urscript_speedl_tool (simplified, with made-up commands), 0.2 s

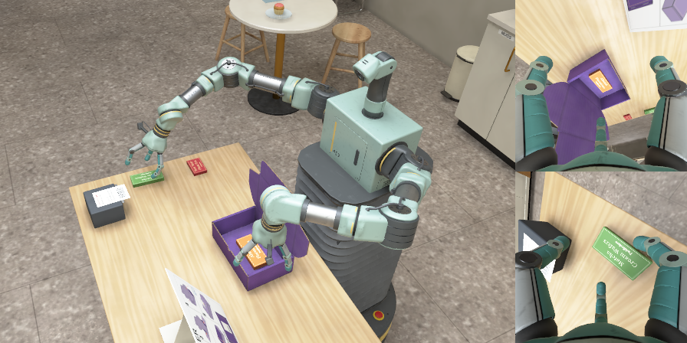R -376 1246 1409, -47 86 -19, 80 50 33, 103, tips 0 -59 147, 51 30 146, -52 30 146. L 60 1095 891, -11 98 18, -87 0 -49, 142, tips 0 82 146, 71 -41 147, -71 -41 146. Base. Camera 2127, 3 67 74, 100 -4 0

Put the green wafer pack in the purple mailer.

right: speedl(in_tool([0.000, 0.013, 0.026, 0.00, 0.00, 0.00]), a=5)
right: rq_move(73)
right: set_thumb([0.000, 0.005, -0.002])
right: set_index([-0.012, -0.005, 0.000])
right: set_middle([0.010, -0.005, 0.000])
left: speedl(in_tool([0.000, 0.000, 0.000, 0.00, 0.00, 0.00]), a=5)
left: rq_move(0)
left: set_thumb([0.000, 0.000, 0.000])
left: set_index([0.000, 0.000, 0.000])
left: set_middle([0.000, 0.000, 0.000])
set_base([0.000, 0.000, 0.00])
